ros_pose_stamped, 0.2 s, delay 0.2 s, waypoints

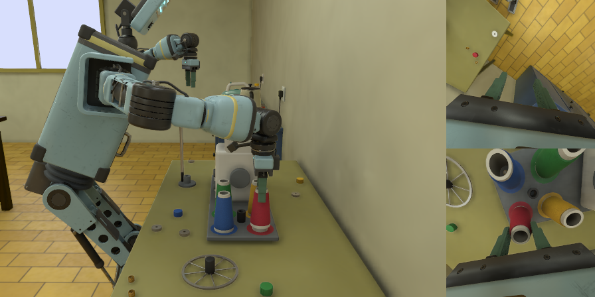R 444 -500 124, 0 0 -100, 28 96 0, 42. L 399 397 347, 0 0 -100, -21 98 0, 56. Base. Camera 106 -1376 517, 24 93 -27, 97 -25 0
right_pose: {position: {x: 0.4442, y: -0.4996, z: 0.1242}, orientation: {x: -0.143, y: -0.990, z: 0.001, w: 0.002}}
right_gripper: {position: 0.0415}
left_pose: {position: {x: 0.3985, y: 0.3973, z: 0.3469}, orientation: {x: 0.106, y: -0.994, z: 0.001, w: 0.002}}
left_gripper: {position: 0.0561}
base: {forward: 0.0000, left: 0.0000, turn_left: 0.000}

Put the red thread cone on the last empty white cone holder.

right_pose: {position: {x: 0.4438, y: -0.4995, z: 0.1105}, orientation: {x: -0.143, y: -0.990, z: 0.001, w: 0.001}}
right_gripper: {position: 0.0320}
left_pose: {position: {x: 0.3982, y: 0.3971, z: 0.3471}, orientation: {x: 0.100, y: -0.995, z: -0.001, w: 0.001}}
base: {forward: 0.0000, left: 0.0002, turn_left: 0.000}
